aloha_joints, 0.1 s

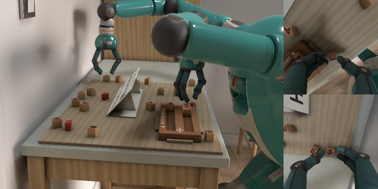R joints 132 83 -100 85 108 -84 27, 573 -362 60, 0 0 -100, 100 0 0, 30, tips 0 -24 146, 12 23 147, -12 23 147. L joints 127 37 -69 128 -78 91 -28, 299 -15 57, 1 1 -100, -84 -54 -1, 31, tips 0 25 145, 12 -23 147, -12 -23 147. Torso joints 321. Base. Camera 559 1097 382, -9 -96 -28, -100 8 3
[2.223, 0.654, -1.210, 2.234, -1.356, 1.597, -0.492, 0.24, 0.000, 0.025, 0.145, 0.012, -0.023, 0.147, -0.012, -0.023, 0.147, 2.296, 1.453, -1.739, 1.488, 1.880, -1.472, 0.477, 0.24, 0.000, -0.024, 0.146, 0.012, 0.023, 0.147, -0.012, 0.023, 0.147, 0.321, 0.000, 0.000, 0.000]

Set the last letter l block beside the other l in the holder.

[2.221, 0.641, -1.218, 2.239, -1.366, 1.591, -0.467, 0.24, 0.000, 0.024, 0.145, 0.012, -0.023, 0.147, -0.012, -0.023, 0.147, 2.296, 1.453, -1.739, 1.488, 1.880, -1.472, 0.477, 0.24, 0.000, -0.024, 0.146, 0.012, 0.023, 0.147, -0.012, 0.023, 0.147, 0.321, 0.000, 0.000, 0.000]
